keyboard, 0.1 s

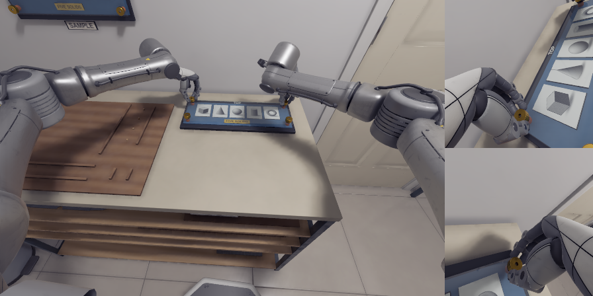R 257 458 665, -1 100 0, 78 0 63, 17, tips 16 33 134, 26 67 135, 7 66 135, -11 45 62. L -129 459 688, -1 100 -1, -64 -1 -77, 17, tips 16 -35 134, 26 -67 135, 6 -69 134, -11 -45 61. Base. Camera 508, 0 75 67, 100 0 0

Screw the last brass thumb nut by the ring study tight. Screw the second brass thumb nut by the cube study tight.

R> e7 x14 thumb 0 -7 2 index 1 3 1 middle 0 2 1 L> e7 x15 thumb 0 7 2 index 0 -2 1 middle 1 -3 1 ring 0 0 1
